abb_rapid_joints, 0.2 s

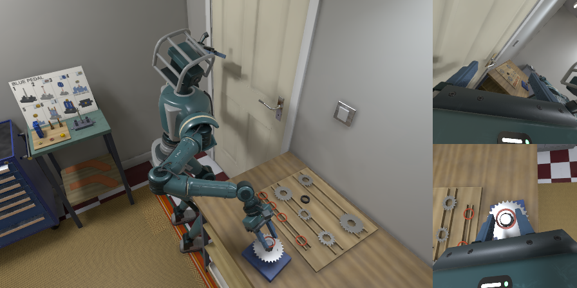R joints 84 134 -88 116 -117 59 52, 189 -696 137, 30 -56 -77, -88 -48 0, 44. L joints 22 50 56 129 -59 88 23, 286 310 409, 60 -80 -7, -71 -57 42, 110. Torso joints 321. Base. Camera -132 -1157 1063, 20 73 -66, 96 -27 -1
T_ROB_R: MoveAbsJ [84.0,134.3,-88.0,115.5,-117.3,58.8,52.0], vmax, fine, tool0;
T_ROB_R: g_MoveTo 44.2;
T_ROB_L: MoveAbsJ [21.5,49.6,55.6,128.8,-58.5,88.4,23.3], vmax, fine, tool0;
T_ROB_L: g_MoveTo 110.0;
Set_torso [321.0];
Set_base [0.0,0.0,0.0];

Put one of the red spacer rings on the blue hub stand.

T_ROB_R: MoveAbsJ [84.0,133.7,-89.3,115.3,-117.9,58.3,52.7], vmax, fine, tool0;
T_ROB_R: g_MoveTo 41.3;
Set_base [-0.1,0.0,0.0];
